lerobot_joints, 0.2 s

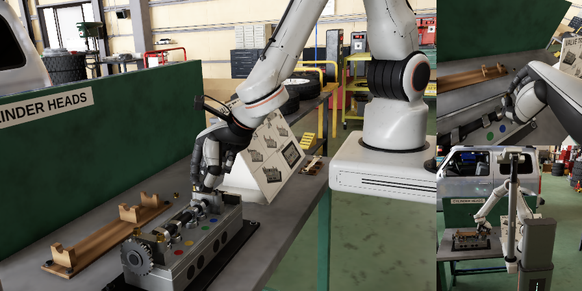R joints -60 18 126 -77 53 149, 445 363 117, 25 29 -92, 71 -70 -3, 1, tips 24 49 155, 26 80 156, 9 63 94, -14 59 84, -31 58 76. Torso joints 570. Base. Camera -13 1051 476, 47 -83 -29, -88 -48 -6
{"j1.pos": -59.9, "j2.pos": 18.4, "j3.pos": 125.5, "j4.pos": -77.3, "j5.pos": 52.9, "j6.pos": 148.5, "grip.pos": 1, "thumb_x.pos": 24.2, "thumb_y.pos": 49.0, "thumb_z.pos": 154.6, "index_x.pos": 26.3, "index_y.pos": 79.7, "index_z.pos": 156.1, "middle_x.pos": 8.8, "middle_y.pos": 62.7, "middle_z.pos": 94.3, "ring_x.pos": -14.0, "ring_y.pos": 59.4, "ring_z.pos": 84.0, "little_x.pos": -31.0, "little_y.pos": 57.9, "little_z.pos": 76.2, "t1.pos": 570.3, "forward.pos": 0.0, "left.pos": 0.0, "turn_left.pos": 0.0}

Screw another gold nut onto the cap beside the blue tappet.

{"j1.pos": -59.8, "j2.pos": 18.5, "j3.pos": 125.5, "j4.pos": -77.2, "j5.pos": 52.8, "j6.pos": 148.4, "grip.pos": 3, "thumb_x.pos": 24.4, "thumb_y.pos": 47.5, "thumb_z.pos": 154.5, "index_x.pos": 26.3, "index_y.pos": 82.7, "index_z.pos": 156.1, "middle_x.pos": 8.7, "middle_y.pos": 62.7, "middle_z.pos": 94.9, "ring_x.pos": -14.0, "ring_y.pos": 59.5, "ring_z.pos": 84.4, "little_x.pos": -30.6, "little_y.pos": 57.9, "little_z.pos": 76.7, "t1.pos": 570.3, "forward.pos": 0.0, "left.pos": 0.0, "turn_left.pos": 0.0}
